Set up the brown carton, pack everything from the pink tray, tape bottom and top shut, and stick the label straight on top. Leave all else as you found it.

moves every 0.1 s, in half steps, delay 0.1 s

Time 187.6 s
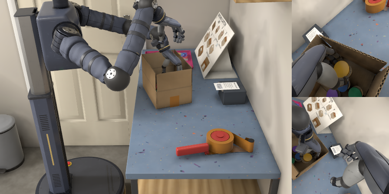C529 R518632608507600505579491561060t515509625i521584625m504584625r488585621l473587609e466639540 L521691636480597485407486533039t515480624i521426626m504427625r488433622l472431609e472653724

L499572502
L500550500
L500538500
L498532499
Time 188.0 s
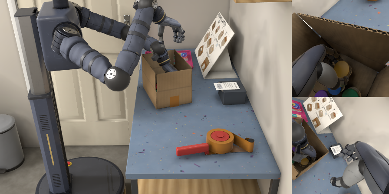C529 R518632608507600505579491561060t515509625i521584625m504584625r488585621l473587609e466639540 L521708636480597485407486533039t515480624i521426626m504427625r488433622l472431609e468660723

L498518499
hold
hold
Lt502484497i500511498m500506499
Lt500495500i500504500m500502500
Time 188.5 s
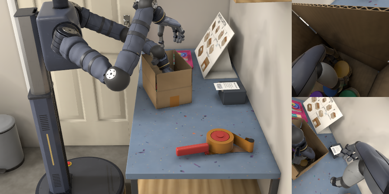C529 R518632608507600505579491561060t515509625i521584625m504584625r488585621l473587609e466639540 L521711636480597485407486533039t515480624i521426626m504427625r488433622l472431609e468662723

Lt500501500i500499500m500499500r500499500l500499500
Lt499502500i500498500m500498500r500497500l500497500
Lt500503500i500497500m500496500r500496500l500496500
Lt500504500i500496500m500496500r500495500l500495500
